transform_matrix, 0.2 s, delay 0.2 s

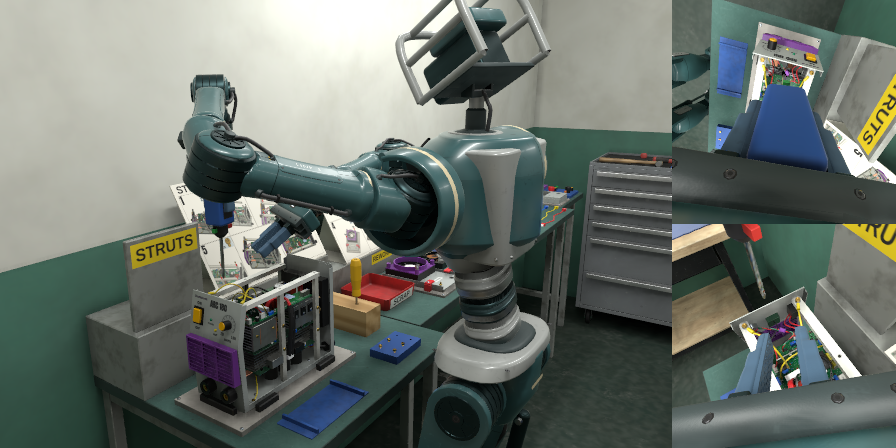R 394 214 1124, 32 76 -57, 94 -33 8, 24. L 407 308 1235, 0 0 -100, 100 4 0, 44. Base. Camera -421 1026 1480, 59 -77 -26, -80 -60 -2
right matrix: 0.126 0.940 0.317 0.394 0.560 -0.332 0.759 0.214 0.819 0.082 -0.568 1.124; gripper: 0.024
left matrix: -0.037 0.999 0.000 0.407 0.999 0.037 -0.001 0.308 -0.001 0.000 -1.000 1.235; gripper: 0.044
base: 0.000 0.000 0.000

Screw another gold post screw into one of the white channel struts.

right matrix: 0.115 0.971 0.212 0.338 0.592 -0.238 0.770 0.131 0.798 0.036 -0.602 1.101
left matrix: -0.021 1.000 0.000 0.385 1.000 0.021 -0.004 0.304 -0.004 0.000 -1.000 1.234; gripper: 0.034
